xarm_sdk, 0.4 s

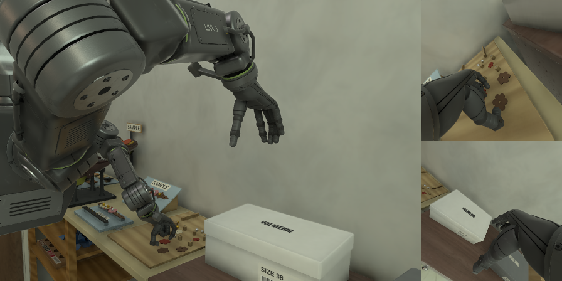R 372 -373 419, 0 0 -100, 100 0 0, 81, tips 13 -10 103, 18 89 104, 3 90 105, -11 90 102, -24 88 86. L 458 39 34, 0 0 -100, -99 -16 0, 28, tips 13 -12 90, 13 -68 91, 6 -37 62, -9 -33 55, -18 -33 50. Base. Camera -104 -767 494, 68 72 -13, 73 -68 2
right.set_servo_cartesian([372.3, -373.4, 418.6, -179.9, -0.1, 90.0])
right.set_gripper_position(850)
right.move_thumb(12.5, -10.4, 103.3)
right.move_index(17.7, 89.0, 104.3)
right.move_middle(3.3, 89.6, 105.3)
right.move_ring(-10.5, 89.9, 102.2)
right.move_little(-23.7, 87.8, 85.8)
left.set_servo_cartesian([458.1, 38.7, 33.6, -180.0, 0.0, -80.6])
left.set_gripper_position(294)
left.move_thumb(12.9, -11.7, 90.3)
left.move_index(13.2, -67.6, 91.5)
left.move_middle(5.6, -36.8, 62.2)
left.move_ring(-8.8, -33.5, 55.3)
left.move_little(-17.9, -32.6, 49.8)
base.move(0.0, 0.0, 0.0)

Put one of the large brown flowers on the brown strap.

right.set_servo_cartesian([372.3, -373.2, 418.5, -179.9, -0.1, 90.0])
left.set_servo_cartesian([458.4, 40.9, 34.0, -180.0, 0.0, -80.6])
left.move_thumb(12.6, -11.8, 90.9)
left.move_middle(5.6, -36.8, 62.3)
left.move_ring(-8.8, -33.5, 55.4)
left.move_little(-17.6, -32.6, 49.9)
base.move(0.0, 0.2, 0.0)
